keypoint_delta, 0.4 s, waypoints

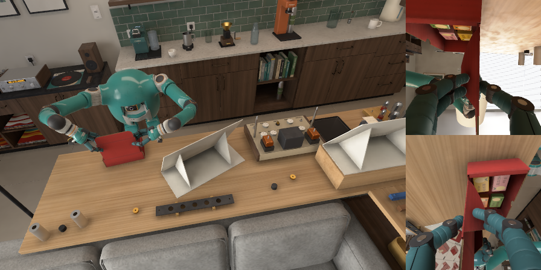R -588 829 838, 53 84 11, -22 0 98, 20, tips 0 -22 146, 12 7 147, -12 24 147. L -422 840 875, -94 26 -23, 23 0 -97, 15, tips 0 16 144, 12 -15 146, -12 -18 146. Base. Camera 1854, -5 68 73, 100 7 0

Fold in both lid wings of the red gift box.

R500500500496500520505500480t500519493i500488493m500487496 L499500500498500514504500485t500490497i500511497m500508498 B500500500
